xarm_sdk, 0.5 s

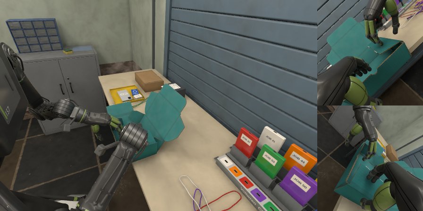R 435 -99 92, 22 16 -96, 3 99 17, 47, tips 15 16 124, 24 79 126, 6 78 125, -10 40 66, -21 39 60. L 365 32 58, 30 -6 -95, -93 22 -30, 73, tips 15 -2 125, 21 -90 125, 4 -91 126, -12 -91 122, -28 -92 108. Base. Camera 319 -568 592, 36 76 -55, 91 -42 2
right.set_servo_cartesian([435.3, -99.2, 92.2, 170.2, 12.0, 176.0])
right.set_gripper_position(416)
right.move_thumb(15.2, 16.1, 124.0)
right.move_index(23.8, 78.7, 125.7)
right.move_middle(5.9, 77.6, 125.0)
right.move_ring(-9.9, 40.1, 66.1)
right.move_little(-21.4, 38.7, 60.0)
left.set_servo_cartesian([365.3, 32.3, 57.6, -162.3, 0.4, -103.3])
left.set_gripper_position(649)
left.move_thumb(14.8, -2.5, 124.8)
left.move_index(20.7, -90.3, 125.4)
left.move_middle(4.0, -91.1, 125.5)
left.move_ring(-12.5, -91.2, 122.0)
left.move_little(-27.9, -92.4, 107.8)
base.move(0.0, 0.0, 0.0)

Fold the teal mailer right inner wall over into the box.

right.set_servo_cartesian([435.7, -100.0, 90.1, 170.3, 11.8, 175.6])
right.set_gripper_position(412)
right.move_thumb(15.4, 16.1, 124.0)
right.move_index(23.7, 77.4, 124.7)
right.move_middle(5.9, 77.4, 124.8)
right.move_ring(-9.9, 40.1, 65.6)
right.move_little(-21.2, 38.6, 60.0)
left.set_servo_cartesian([401.7, 31.6, 125.0, -172.4, 0.3, -116.0])
left.set_gripper_position(312)
left.move_thumb(14.9, -20.3, 124.8)
left.move_index(20.6, -70.7, 125.5)
left.move_middle(4.0, -69.9, 125.6)
left.move_ring(-12.5, -68.9, 122.0)
left.move_little(-27.9, -70.5, 109.2)
base.move(0.0, -0.1, 0.0)
